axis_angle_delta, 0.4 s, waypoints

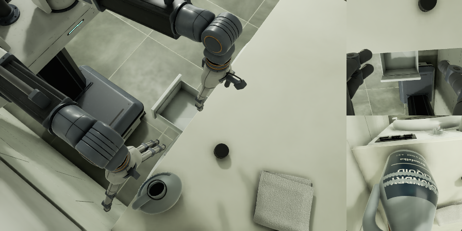R 677 -168 1082, 17 -2 -99, 4 100 -1, 126, tips 0 -102 125, 12 103 129, -12 103 129. L 714 149 1093, 10 -3 -99, -11 -99 2, 93, tips 0 58 146, 12 -53 147, -12 -53 147. Camera 806 -176 1777, -20 28 -94, 81 59 0

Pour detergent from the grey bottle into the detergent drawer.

right position: -1.0 0.4 0.1; rotation: -0.09 -0.97 -0.22 18.6; thumb: 0.0 0.0 0.0; index: 0.0 -0.1 0.0; middle: 0.0 -0.1 0.0
left position: 5.6 -3.9 -4.8; rotation: -0.20 -0.70 -0.69 16.9; gripper: 7.5; thumb: 0.0 -1.1 0.0; index: 0.0 0.7 0.0; middle: 0.0 0.7 0.0
